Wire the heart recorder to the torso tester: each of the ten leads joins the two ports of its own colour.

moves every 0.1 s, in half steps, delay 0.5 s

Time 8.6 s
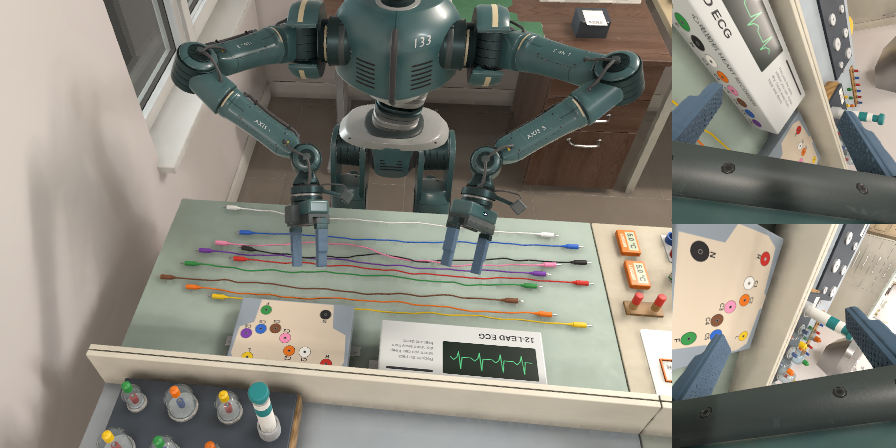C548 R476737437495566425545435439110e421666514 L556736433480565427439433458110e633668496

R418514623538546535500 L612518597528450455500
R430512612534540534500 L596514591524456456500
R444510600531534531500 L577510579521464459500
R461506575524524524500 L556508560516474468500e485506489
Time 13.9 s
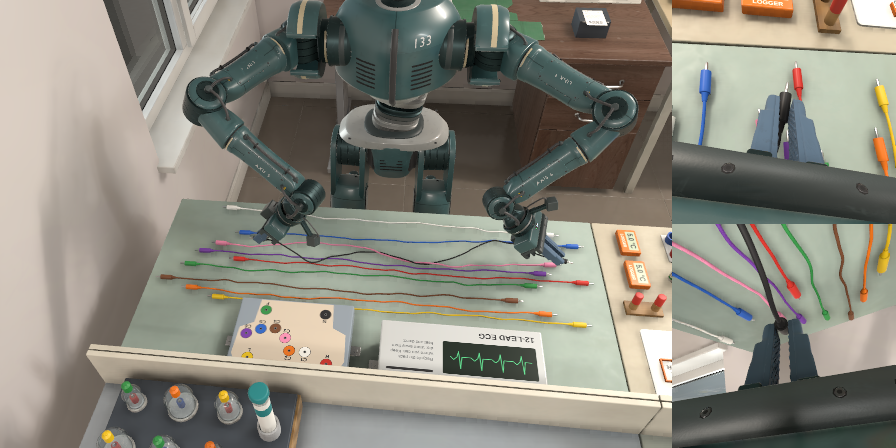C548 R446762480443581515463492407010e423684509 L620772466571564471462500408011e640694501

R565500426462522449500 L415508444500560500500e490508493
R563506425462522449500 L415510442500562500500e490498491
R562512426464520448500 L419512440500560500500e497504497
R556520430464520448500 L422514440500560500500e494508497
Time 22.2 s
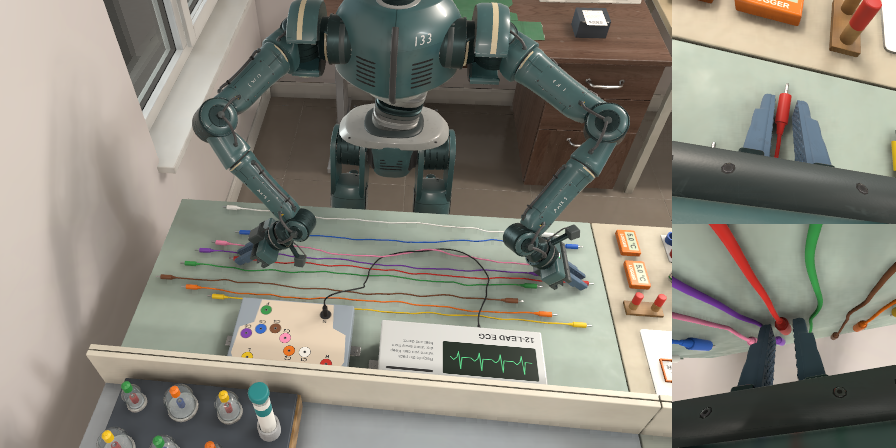C548 R429783481424564509488500401018e426696508 L635784459576564491489500401018e638702501

hold
hold
R500506497
L500504503
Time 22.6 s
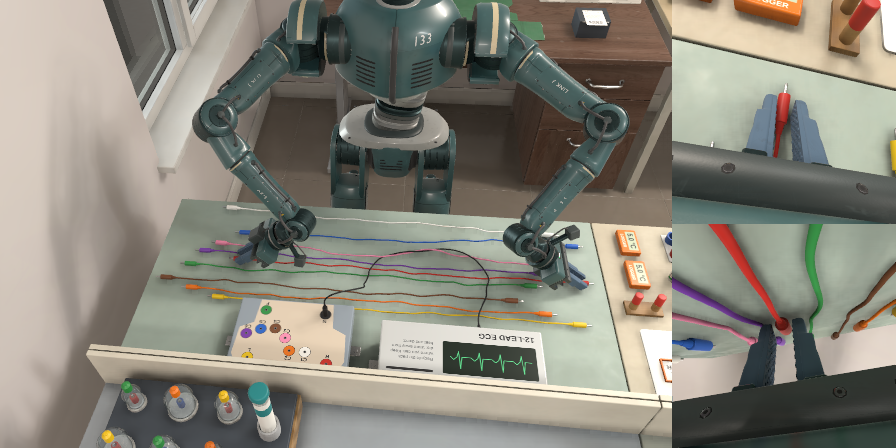C548 R429783482423564510488500401013e426696508 L635784458576564491488500401012e638702501

hold
hold
R504490496 L494492503
R510470492 L487476502501502501500
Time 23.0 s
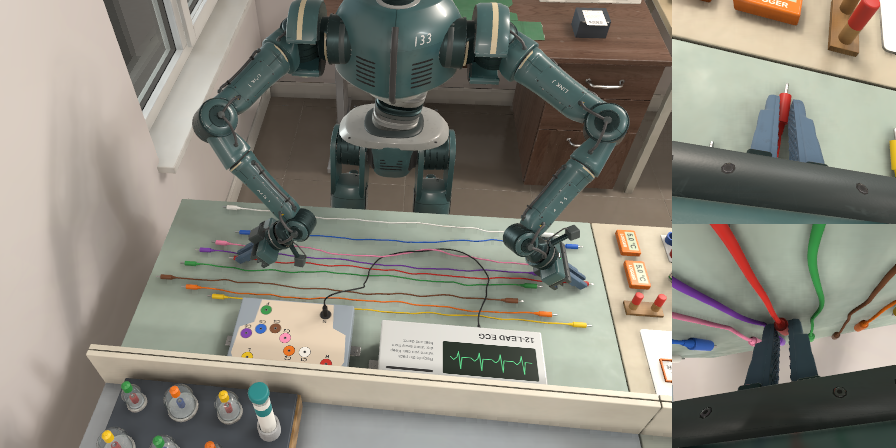C548 R429783482423564510488500401011e426697508 L635784458576564491488500401011e638702501

R518442486 L476460494500510500500
R529422477497504494500 L464454489500522500500
R542410457491510483500 L457458482500536500500
R554410441483516471500 L454466477500546500500
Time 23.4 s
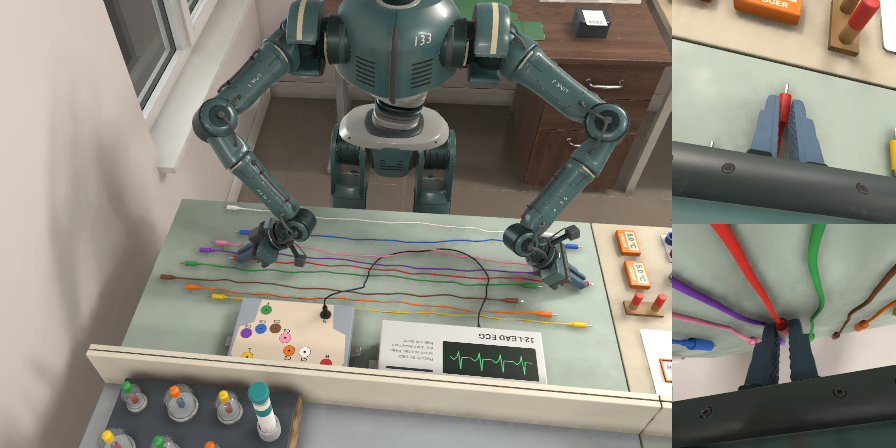C548 R429783482423564510488500401011e426697508 L635784458576564491489500401011e638702501

R565418424476520461500 L452476472501550499500
R570432412473522456500 L452484472501550499500e503482497
R572446403471522452500e506480497 L452490470500550500500
R572458401468524449500e508490494 L452494470500552500500
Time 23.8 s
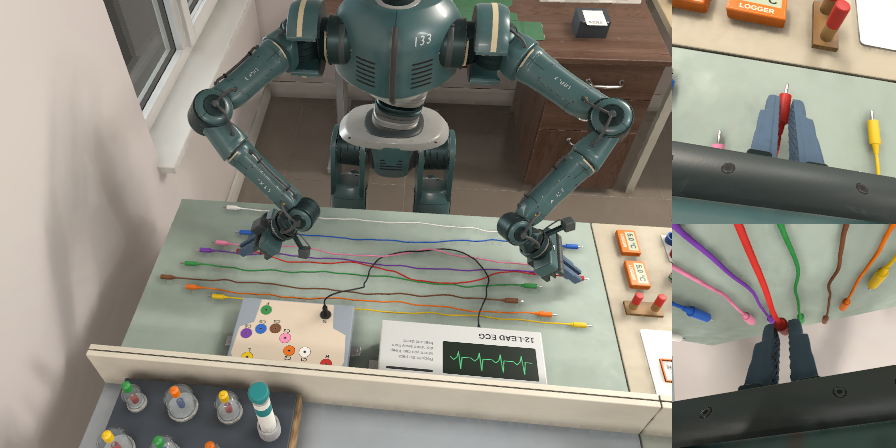C548 R433770478426567509487498401011e425691508 L629776457574565483478500403011e639699502

R572468398468524449500e515496489 L453498468500552500500
R569480398468524449500 L453500468500552500500
R569488395468524449500 L452504467500552500500e507492507
R566494398468524449500 L455502467500550500500e509486508
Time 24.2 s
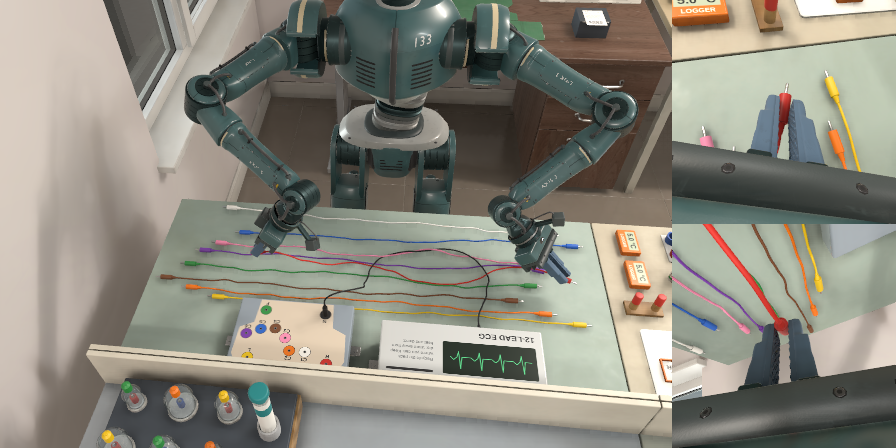C548 R447754461449586505470488405011e424683509 L619771452564564458445501417011e640695502

R565508399468524449500 L455508467501550501500e513500515
R566518401468524449500 L454512464501552501500e512510516
R562530402468526449500 L457512458499552501500
R558542407468524449500 L457512455499550501500
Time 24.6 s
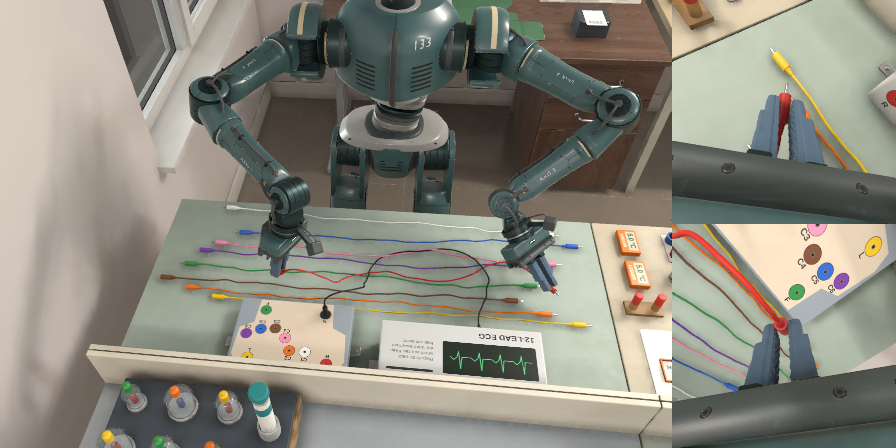C548 R462748440483598490448482416011e427682506 L609770445544564437418500443011e642694503

R547560421471522455500 L464516456500544500500
R537566439476518464500 L470514456500538500500
R524562465485512478500 L480514460500528500500
R513548482492504490500 L487510467500516500500
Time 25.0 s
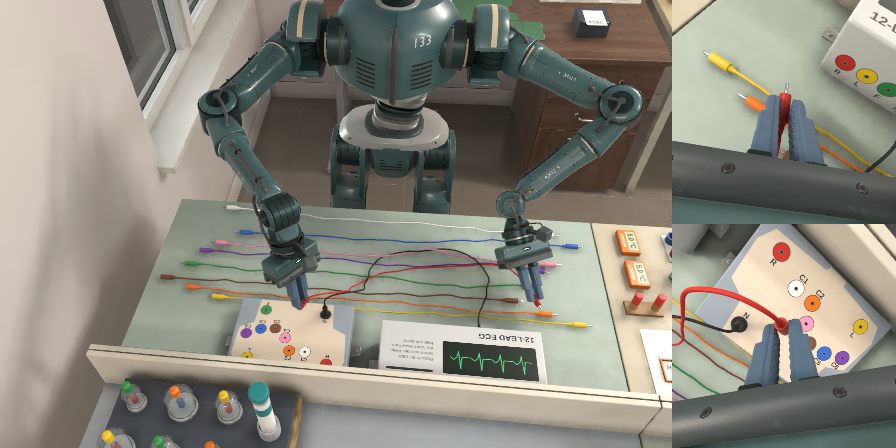C548 R475748419515594468429488431011e432688503 L599772438518565426403500476011e644693505

R505530494 L495506482
R501514499500500500500
hold
hold
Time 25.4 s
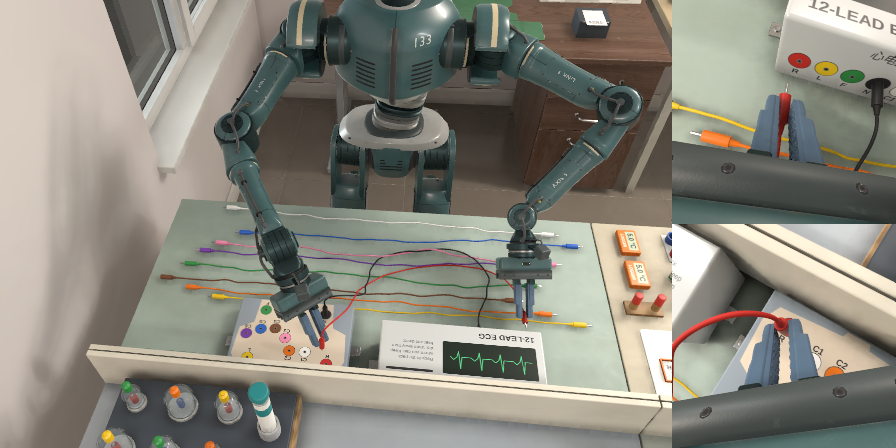C548 R484761403535578448417499444011e440704502 L592775428494564424400500508011e643693504

R497510503499500499500 L498500490
R497518503 L496500483499502501500
R497518503 L496498483
R501510501 L498500490
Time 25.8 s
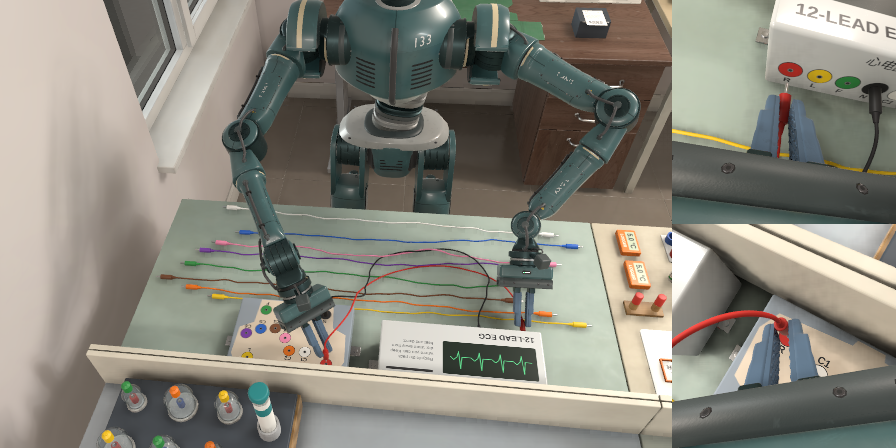C548 R485764402536577447417500444011e442707502 L591776425492564424401500511011e642693503

R501510501 L501500490
R500512500 L499500489
R500514500 L498500487
R500514500501500499500 L498498487
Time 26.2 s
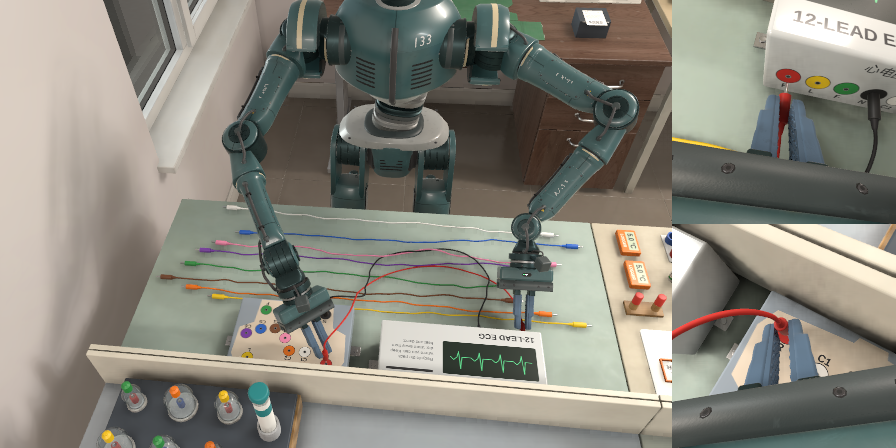C548 R484767403536576446417500444011e442708502 L591776423491564423401500511011e641694502

R501514501503500500500 L499498489
R501516501 L498498487497500500500
L499498489
hold
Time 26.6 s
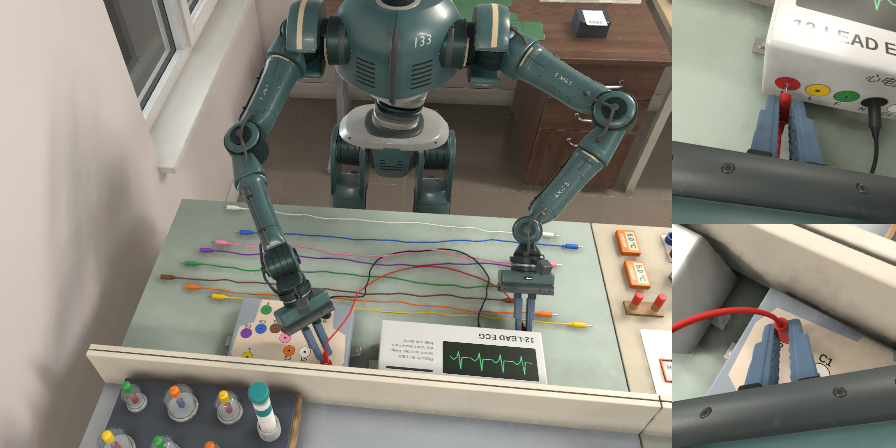C548 R484769403536576446417500444011e443709502 L590776421491564424401500511011e640694501

hold
R501518501504500501500 L499496486497500500500
R501528501 L498496479
R500538503506500503500 L497496470494500500500
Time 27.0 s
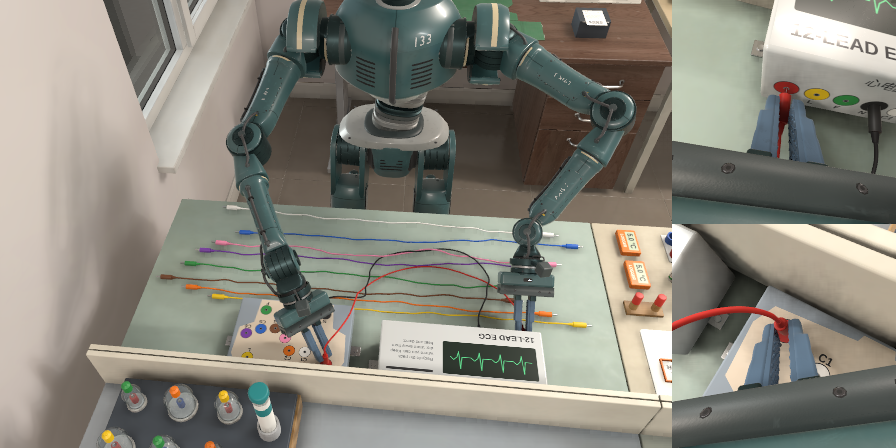C548 R484770403536576446417500445011e444710502 L590776420491564423401500511011e639694500

R500548503507498504500 L497494465
R500546503 L497494465492500500500
hold
R502530504506500503500 L498496479496500499500
R502522504504500501500 L498496485499500499500
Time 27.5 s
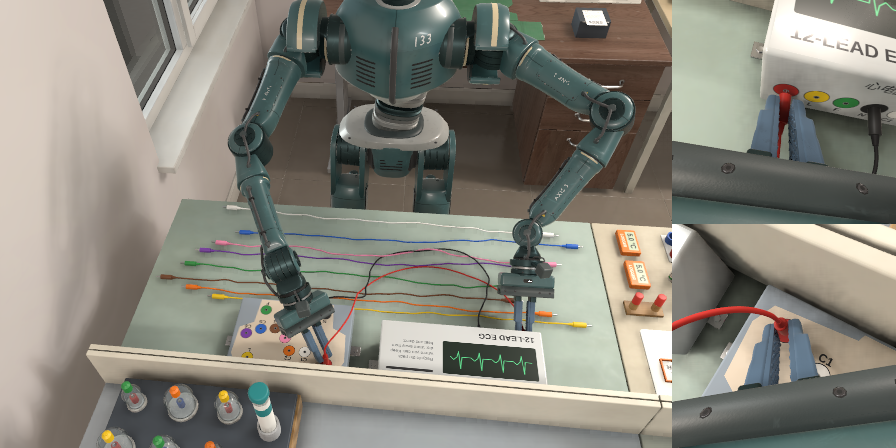C548 R484771403536576446417500445011e445710502 L590776419491564424401500511011e638694499

R502512504 L500498492500500500500
R501504501503500500510 L500498497499498501510
R501502501501500499507 L500498497500498500507
L500502503
